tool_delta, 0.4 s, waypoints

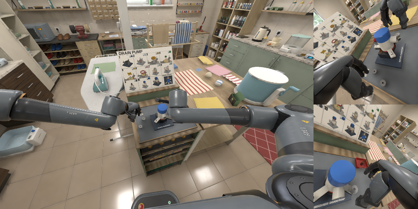R 110 483 419, 0 100 0, 37 0 93, 68, tips 16 4 124, 27 89 125, 6 89 125, -13 40 67. L -129 502 387, 0 100 -1, -34 -1 -94, 36, tips 17 -21 123, 26 -74 125, 6 -74 124, -13 -40 67. Base. Head -6 46. Camera 619, 0 71 70, 100 0 0

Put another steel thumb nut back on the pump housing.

R460535491501500438501t500499500i501501500m500501500r500500500 L513436548501500484502t500502500i500500500m500499500r500500501 B500500500 E499500
